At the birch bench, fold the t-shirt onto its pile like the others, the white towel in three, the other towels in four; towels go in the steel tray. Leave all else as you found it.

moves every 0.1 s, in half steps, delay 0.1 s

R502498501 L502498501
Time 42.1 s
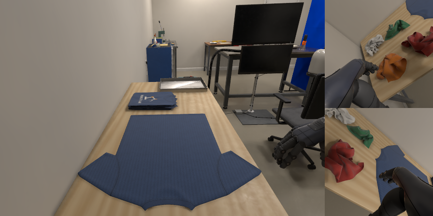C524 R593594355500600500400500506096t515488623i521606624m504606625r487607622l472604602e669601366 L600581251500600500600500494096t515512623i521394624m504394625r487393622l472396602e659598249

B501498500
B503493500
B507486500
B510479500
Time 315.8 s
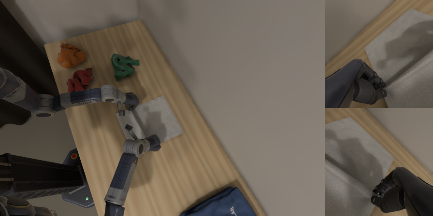C566 R503723294491599494585511551001t518536625i522553626m503550627r488547622l472549609e468662206 L475723347491599495410489458002t515468626i522450626m504451626r487454622l473451610e379680326

R499498498
hold
hold
hold
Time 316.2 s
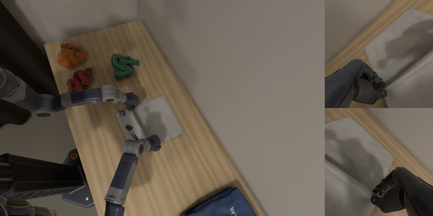C566 R503723294491599495585511551001t518536625i522553626m503550627r488547622l472549609e468662206 L475723347491599495410489458002t515468626i522450626m504451626r487454622l473451610e379680326

R504502502 L504502502
R507504502500502500500 L509504505500502500500
R508506504 L512504506
R508506504500502500500 L512504506501502502500
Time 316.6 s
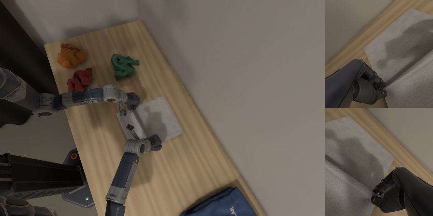C566 R504724294491599495586511551001t518536625i522553626m503550627r488547622l472549609e469662207 L477724348490599495410489459002t515468626i522450626m504451626r487454622l473451610e380679328

hold
hold
L497500500
hold
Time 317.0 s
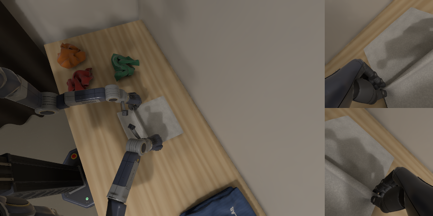C566 R505725295491599495586511550001t518536625i522553626m503550627r488547622l472549609e469662207 L478725348490599496409489459002t516468626i522450626m504451626r487454622l473451610e382679329

Lr500499500
Rt498508497i499497498m501500498r499506500l499505501 L498498501t500487496i499503499m500498499r500494500l499496500
R500496500t498497499i500508500m501510499r499517502l499513501 L498496501500502497500t500499498i500490502m500487500r499485500l498485501
Rt497490499i500515500m501514499r500519501l500520501 L498496501t500507498i499482500m500483500r500479500l499477501
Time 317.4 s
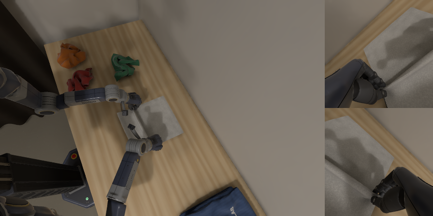C566 R505725295491599495586511550004t517535625i521554627m504553626r487553622l471554610e469662207 L478724348490599496409490460005t515468626i521448626m504447626r487448622l472446610e381679329

R499496498t498489500i500516499m500518500r500517499 L498498501t500509498i499482499m500486499r500482501l500483500
Rt498490500i500513498m500512500r501510499l501508499 L500498500i499485497m500490499r501490500l502493499
Rt500496500i500505499m500506500r500505499l501505499 Li500494499m500495500l501497499
R498498501t500499500 Lt500501500
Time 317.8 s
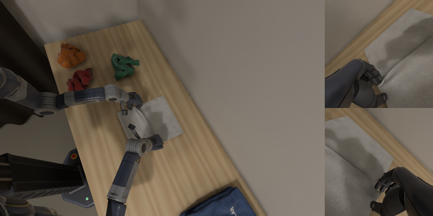C566 R505724295491599495586511550031t515524624i521570625m504570625r487570622l472569609e469662207 L478724348491599496409490460030t515476624i521429625m504432625r488431622l473430610e381679329

Ri500499500m500499500
hold
hold
R508480504502502496500t500498500i500502500m500503500r500502500l500503500 L509480505502500499500t500503500i500497500m500497500r500497500l500497500
R520464509t500490500i500510500m500510500r500510500l500510500e521484507 L522462511502498496500t500510500i500490500m500490500r500490500l500490500
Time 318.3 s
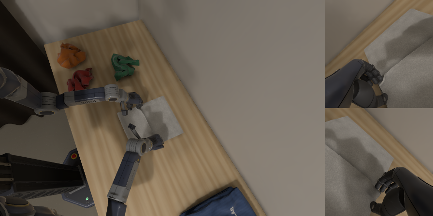C566 R505724295491599495586511550030t515524624i521570625m504569625r487570622l472572609e469661207 L478724348491599496409490460031t515476624i521430625m504431625r488430622l472428610e382679329

R530460515502500496500e529478510 L528460513
R534466517502500496500e527480514 L532466515500500497500
R536470520e525480518 L538470518
R539474520503500497500e525480521 L541472519502500496500
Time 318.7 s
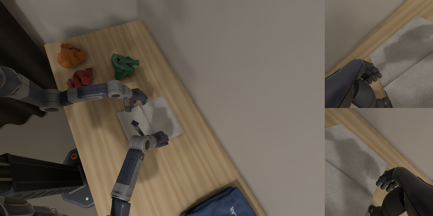C566 R513716298494600496587507550049t515515624i521579625m504579626r487580622l472581609e475657211 L485716352493600497409493459050t515485624i521421625m504421625r488421622l472418610e389677335

R541474519 L539474520
R537476517502500496500 L537476517
R522484511 L522484511502500499500
L507494505
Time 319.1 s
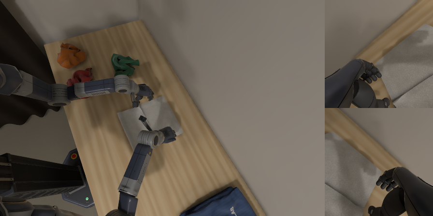C566 R521711303496600498587505550050t515514624i521580625m504579626r487580622l472581609e479653214 L494711356495600498409494459050t515486624i521420625m504421625r488421622l472418610e396674339

hold
hold
R517508509 L517508509
R539516520500502500500 L538516518499498498500
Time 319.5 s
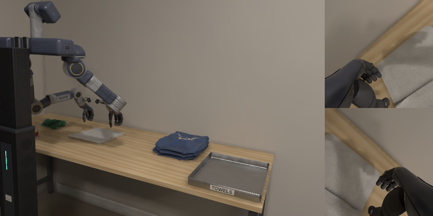C511 R419631730498600496539504592050t515514624i521580625m504579626r487580622l472581609e438573634 L365631756497600496452495413050t515486624i521420625m504421625r488421622l472418610e297593685

R522518549498502500500 L523518547e517476545
R522518549 L523518547
R521516547 L521518545502498500500
R519516543502502500500 L521516541
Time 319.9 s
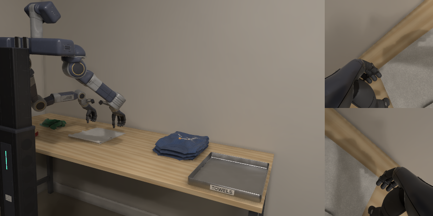C511 R424635741498600495540506591050t515514624i521580625m504579626r487580622l472581609e435570644 L371635767497600495453494412050t515486624i521420625m504421625r488421622l472418610e302588694

R519520541e480480549 L521518539502498498500
R519526541 L521524539
R519530537 L519532537
R515536532 L515538532
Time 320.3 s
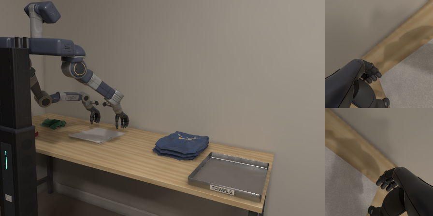C511 R429641751498600495541506591050t515514624i521580625m504579626r487580622l472581609e429567654 L376641776498600495454495412050t515486624i521420625m504421625r488421622l472418610e309581701

R511542524 L511542524
R506542514 L508540514
R502526504 L502524504
hold
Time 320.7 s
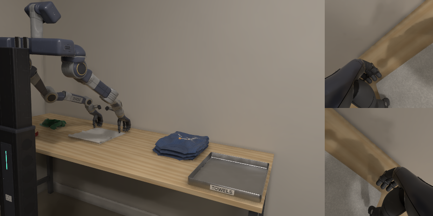C511 R431650756498600495541506591050t515514624i521580625m504579626r487580622l472581609e420567661 L378650781498600495454495412050t515486624i521420625m504421625r488421622l472418610e315576704

L498498496
hold
hold
hold
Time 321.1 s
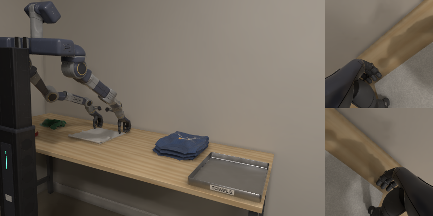C511 R431650756498600495541505591050t515514624i521580625m504579626r487580622l472581609e420567661 L378650782498600496454496411050t515486624i521420625m504421625r488421622l472418610e315576704

R498498496
hold
R498496494
hold
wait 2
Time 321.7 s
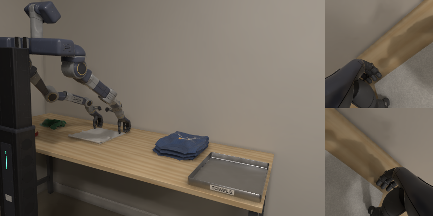C511 R431650756498600495541505591050t515514624i521580625m504579626r487580622l472581609e420567661 L378650782498600496454496411050t515486624i521420625m504421625r488421622l472418610e315576704

L498500498
R498500496 L498502498
R498502496 L498502496
R498504496 L498502496
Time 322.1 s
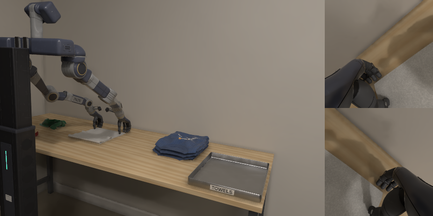C511 R431651756498600495541505591050t515514624i521580625m504579626r487580622l472581609e420567661 L378651782498600496454496411050t515486624i521420625m504421625r488421622l472418610e316576704

R498502496 L498504496
R498500496 L498504496
R498500494 L498504496
R498502496 Lm500499500
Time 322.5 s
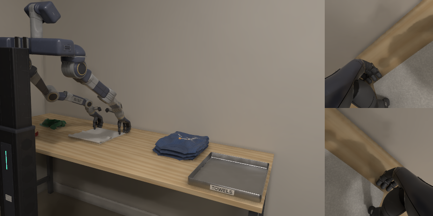C511 R431651755498600496541505591050t515514624i521580625m504579625r487580622l472581609e419567661 L378651782499600496454496411050t515486624i521421625m504421625r488421622l472418610e316575704

R500502496 Lt500499501
Rt500501500m500501500
hold
Lt500499500
hold
Li501500500
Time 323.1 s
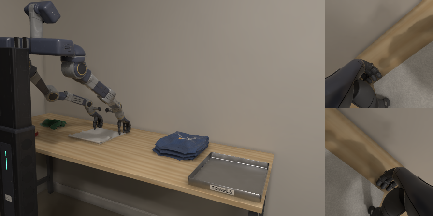C511 R431651756498600496541505591050t515514624i521579625m504579625r487580622l472581609e419567662 L378651782499600496454496411050t515486625i521421625m504421625r488421622l472418610e317575705

Ri499500501
R498502494t500506500i500495500m500496500r500495500l500496500 Lt500495500i500505500m500505500r500505500l500503499
R498502492t500505500 L496504494
R498502490t500505500i500495500m500495500r500495500l500496500 L494504492r500505500l500504500
R498502490t500504500i500495500m500495500r500495500l500496500 L494504490t500495500i500505500m500505500r500506500l500506500
R498502490t500504500i500495500r500495500l500496500 L494504490t500495500i500505500m500505500r500506500l500506500
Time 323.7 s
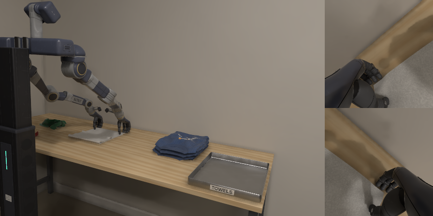C511 R431651755498600496541505591042t515518624i521576625m504575625r487575622l472577609e420567661 L378651781499600496454496411043t515483625i521425625m504426625r488426622l472422609e316576704

R498504490t500504500i500495500m500495500r500495500l500496500 L494504492t500495500i500505500m500505500r500506500l500505500
R498502490t500504500i500495500m500495500r500495500l500495500 L494504492t501495500i500505500m500505500r500506500l500505500
R496502490t500504500i500495500r500495500l500495500 L494504492t500495500i500505500m500505500r500506500l500505500
R496504490t500504500i500495500m500495500r500495500l500495500 L494504492t500494500i500505500m500505500r500506500l500505500
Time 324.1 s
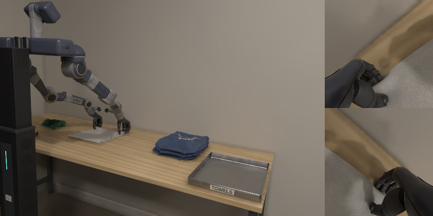C511 R430651754498600496541505591032t515523624i521570625m504568625r487568622l472572609e421568659 L377651780498600496454496411032t515478625i521431625m504432625r488433622l472429609e314577703

R498504490t500504500i500495500m500496500r500495500l500495500 L494506492t500494500i500505500m500505500r500506500l500505500
R498504490t500505500i500495500m500495500r500495500l500494500 L494506492t500494500i500505500m500505500r500506500l500505500
R498504490t500504500i500494500m500495500r500495500l500494500 L494506492t500493499i500505500m500505500r500506500l500505500
R498504492t500504500i500494500m500495500r500494500l500494500 L494506492t500493500i500505500m500505500r500506500l500505500
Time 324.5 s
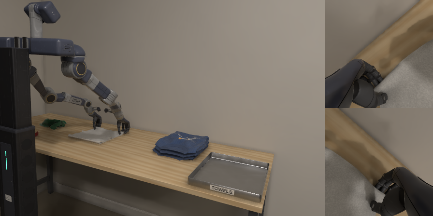C511 R430651753498600496541505591022t515527624i521565626m504563625r487562622l472565609e422569658 L377651779498600496454496411021t515473625i521437625m504438625r488441622l472436609e313579702

R498504492t500504500i500494500m500495500r500494500l500494500 L494506494t500494500i500505500m500505500r500506499l500505500
R498504492t500504500i500494500m500495500r500494500l501494500 L494506494t501494500i500505500m500505500r500506499l501505500
R498504492t500504500i500494500m500495500r500494500l501494500 L494506492t500492499i500506500m500505500r500506500l501505500
R498504492t499505500i500494500m500495500r500494500l500494500 L494506492t500492499i500506500m500505500l500505500
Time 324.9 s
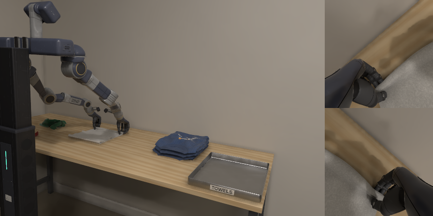C511 R429651752498600495541505591011t516532624i521558626m504557625r487555622l472557609e423569657 L376651778498600496454496412011t515469625i521443626m504444625r488448621l472442609e312580701

R498504492t500505500i500493499m500495500r500494500l500494500 L494506492t500496499i500507499m500506499r500504500l500505500
R498504492t500505500i500492499m500494500r500495500l500494500 Lt500498499i500508498m500507499l500505500
Rt500501500i500492498m500493499 Li500505499m500508499l500505500
Ri499496499m500492499 L496506494t500495499m501503498
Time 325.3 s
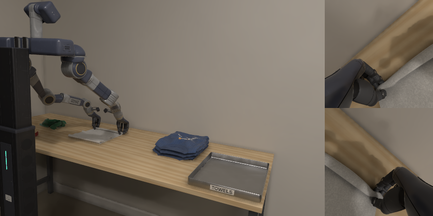C511 R429651751498600496541505591006t515533625i522555627m504554627r487548622l472550610e424569656 L376651778498600496454496412006t515468625i521446626m503447627r488453622l472448609e311581701

Rt500508498i499494498m500496498 Lt500490498i499505498m501503498
Rt500513497i499493498m501497498 L496508494t501485496i499508497m501504497
Rt501516495i499491497m501497497
R500504494
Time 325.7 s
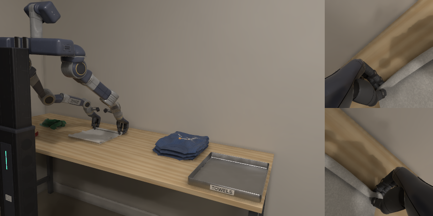C511 R429651751498600496541505591003t515534625i522552626m504551626r487547622l472549610e424570656 L376651777498600496454496412003t516465625i521447626m504448626r488453622l472451609e311581701

R500504496t501515496
Rm500496498 Li499508497
hold
hold
R498486492502502498500t501515495m501495498 L494488492502498500500
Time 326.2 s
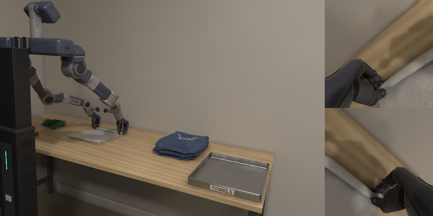C511 R429651751498600496541505591002t515535625i522552626m504551626r487547622l472549610e424570656 L376651777498600496454496412003t516465624i521447626m504448626r488453622l472451609e311581701

R496468488506502496500 L492470486504498498500
R496456484508500496500 L489460482506498498500
R491456480508500496500i499491497m500496498 L487456480508500498500
R489458478508500498500 L485458476508500496500
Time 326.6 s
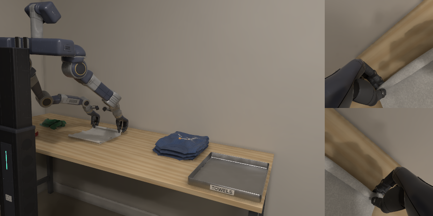C511 R428645749500600500542500591002t516534625i522552626m504550626r487547622l472549610e430571649 L375645775500600499455499411002t516465624i521447626m504448626r488453622l472451609e305586696

R489462476508500498500 L485460476508500496500
R487464474508500496500 L487464476508500496500
R487464472508500496500e517504469 L487464474508500496500
R487466470506500496500 L485466470506500496500
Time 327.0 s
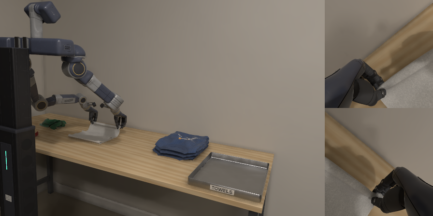C511 R426636744503600506542493591001t516534625i522552626m504550625r487547622l472549610e434573640 L372637770503600506455507411002t516465624i521447626m504448626r488453622l472451609e300591689

R485468468508500496500 L483468471508500496500
R481474467508500496500 L481474467508500496500
R481478465508498496500 L479476465508500496500
R481478463508498496500 L479478463508500496500
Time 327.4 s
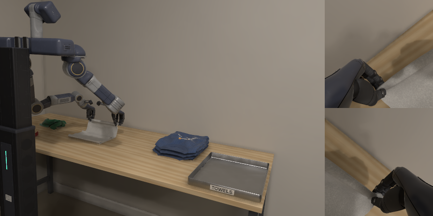C511 R422630738506599512541486590001t516534625i522552626m504550625r487547622l472549610e436577632 L369630763506599512455513412002t516465624i521447626m504448626r488453622l472451609e296595680

R481480461508500496500 L481480463508500498500
R481482461508500496500e497516462 L481482463508500498500
R481486461508500496500e495516462 L479484461508500496500
R481492461508500496500e489520460 L479490461508500496500
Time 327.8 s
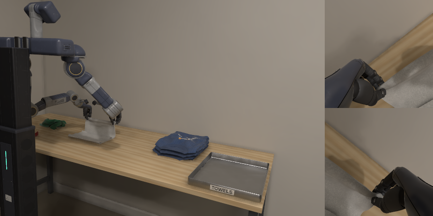C511 R419626730509598519540479589001t516535625i522552626m504550625r487547622l472549610e435581622 L365626755509598518455520413002t516465624i521447626m504448626r488453622l472451609e292599669

R479496459508500498500e485522456 L479496461508500496500
R479500459508500498500e481520455 L479502459508500496500
R479504459508500496500e479518455 L477506459508500496500
R477508459508500496500 L477508459508500496500
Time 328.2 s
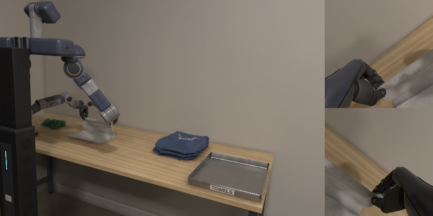C511 R414625721511596525540473587001t516535625i522552626m504550625r487547622l472549610e430586612 L361625747512596524456527414002t516464624i521447626m504448626r488453622l472451609e290600655

R479510459508500496500 L477510459508500496500
R481514461506500496500 L479514461508500496500
R481518463506500496500 L481518465508500496500
R481524465508500496500 L481522467508500496500
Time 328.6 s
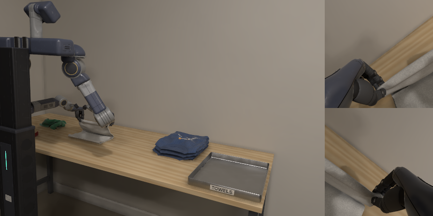C511 R410628713514594530539466586001t516535625i522552626m504550625r487547622l472549610e426588602 L357628738515594530457533416002t516464624i521447626m504448626r488453622l472451609e288598640

R481526467508500498500 L481526467508500496500
R483528467506500498500 L481528467506500498500
R483530467506500496500 L483530467506500498500
R483532471506500496500 L483532471508500496500
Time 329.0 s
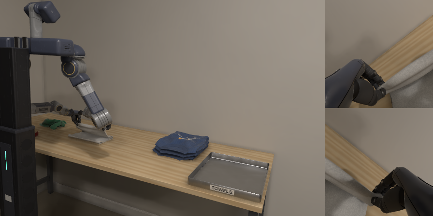C511 R406633706517592536538461584001t516535625i522552626m504550625r487547622l472549610e425588595 L353634732517592535458539418002t516464624i521447626m504448626r488453622l472451609e287595628

R485534472506500498500 L485534472506500496500
R487534472506500498500 L485536474506500496500
R487532476506500498500 L487534476506500496500
R492520484 L492522484
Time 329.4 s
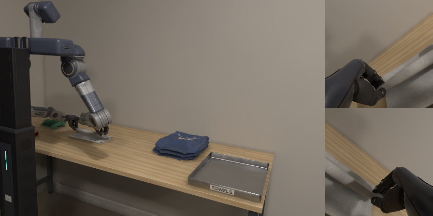C511 R403641700519590540537456581001t516535625i522552626m504550625r487547622l472549610e425587593 L350641726520590539459544420002t516464624i521447626m504447626r488453622l472451609e288592620

hold
hold
hold
hold
hold
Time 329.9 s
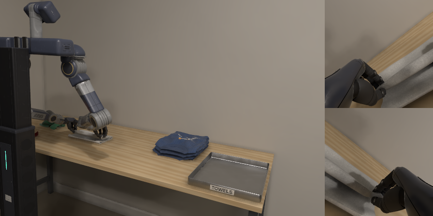C511 R403643699519589541537455581001t516535625i522552626m504550625r487547622l472549610e425587593 L350643725521589540459545420002t516464624i521447626m504447626r488453622l472451609e288591620

R500500500
L498498500
R500500500 L498498500
hold
hold
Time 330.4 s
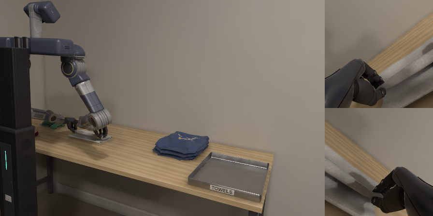C511 R403643699519589541537455581001t516535625i522552626m504550625r487547622l472549610e425587593 L350643725521589540459545420002t516464624i521447626m504447626r488453622l472451609e288591620

R498502498 L498502498
R498504498500498498500t500508497i499498499m500503500r500506500l499505500 L498504498502500500500t500494498i500502498m500499498r499494501l499495501
R498506498t499497499i499510501m500513500r500513501l498515501 L498504500t499505500i500487501m500489500r499487501l499487501
R500504498t499489499i499518499m500518500r500522500l499522500 L498504500t499513500i500484500m500483499r500478501l499480501
R498502498t499488499i500520499m500514500r500515500l500517500 Lt499515500i500485499m500485499r500483500l501481499
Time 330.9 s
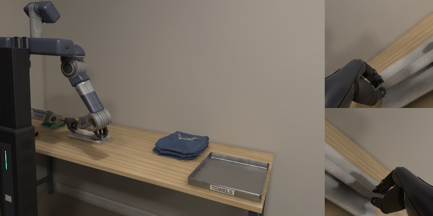C511 R403644699519589541536455582008t516533625i521554627m504557625r487556622l471558610e425588593 L350644725521589541459545421010t516465624i521440626m504441626r487445622l471443610e289591620

Ri500515498m500511500r501507499l501509499 L498502498t500511500i500491498m500490499r501492499
Rt500496500i500507499r501506499l501506499 Lt500504500i500496499m500496500r500494499l501494499
Ri500501500
Rr500504500
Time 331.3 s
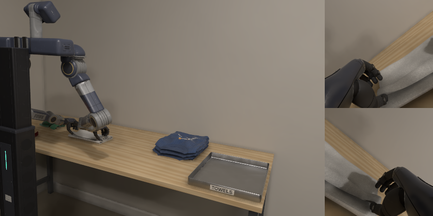C511 R403644699519589541536455582035t515522624i521572625m504571625r488569621l472572609e425588593 L350644725521589540459545421035t515478624i521428625m504428625r487430622l472427609e289591620

Lr500499500
hold
hold
R496484492496500502500t500493500i500507500m500507500r500507500l501506500 L496482492494498502500t500507500i500493500m500493500r500493500l501493500
R494468486490500506500 L494468486488498506500
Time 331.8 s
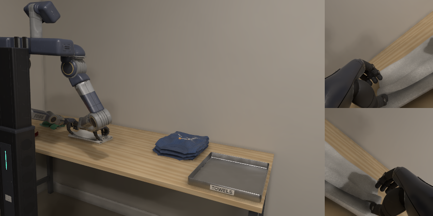C511 R403643699518590540537456582037t515521624i521573626m504573625r488573622l472575609e426587593 L349643725520590539459544420037t515479624i521427625m504427625r487427622l472425609e288591619

R494462484486500508500l500505500 L492462484486500506500
R494462486484500506500l500502500 L492462484486500506500l500498500
R492462488484500506500 L492462486484500508500
R492462488484500506500 L494462488484500508500
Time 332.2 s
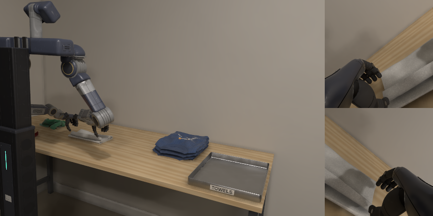C511 R401635696513595530539468586048t515515624i521578626m504579625r488579622l472581609e429585593 L348635721515595529457532415049t515485624i521421625m504421625r487421622l473419609e284592621

R492462486484500508500 L494462488484500508500
R494466488484500508500 L494464488484500508500
R496478492490500504500 L496478492
L498492496
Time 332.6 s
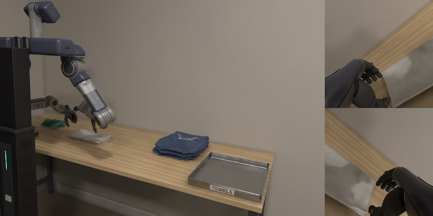C511 R400629693508598520540479589048t515515624i521578626m504579625r488579622l473581609e430584594 L347628719510598519456522413049t515485624i521421625m504421625r487421622l473419609e283593624

R498498498
hold
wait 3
L498502498
hold
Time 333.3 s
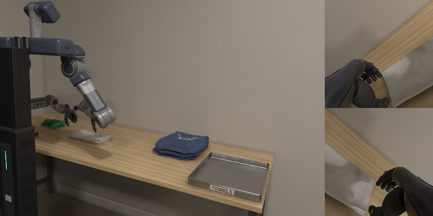C511 R400628693508598520540479589048t515515624i521578626m504579625r488579622l473581609e430585594 L347628719510598519456522413049t515485624i521421625m504421625r487421622l473419609e283593624

hold
hold
R492518502496494500500 L504518496496506502500
R486538508494490500500 L512538494494510502500
